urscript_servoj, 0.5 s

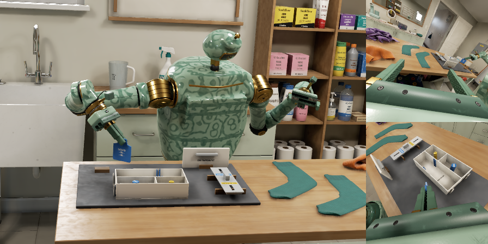R joints 142 104 -104 97 -90 94 -74, 462 -509 139, 54 49 -69, 68 -74 0, 3. L joints -21 20 87 142 -72 91 -55, 284 366 179, 79 -61 -7, -59 -78 19, 110. Torso joints 178. Base. Camera 2038 -1064 652, -87 43 -26, 43 90 5
servoj([2.4821, 1.8164, -1.8224, 1.7015, -1.5718, 1.6444, -1.2945]) # right
rq_move(248) # right
servoj([-0.3664, 0.3563, 1.5248, 2.4755, -1.2605, 1.5918, -0.9584]) # left
rq_move(0) # left
set_torso([0.178])
set_base([0.000, 0.000, 0.0000])

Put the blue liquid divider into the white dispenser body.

servoj([2.5127, 1.6865, -1.9264, 2.0546, -2.0816, 1.2612, -0.0512]) # right
rq_move(255) # right
servoj([-0.3670, 0.3555, 1.5204, 2.4746, -1.2630, 1.5914, -0.9611]) # left
set_base([0.000, 0.000, 0.0004])
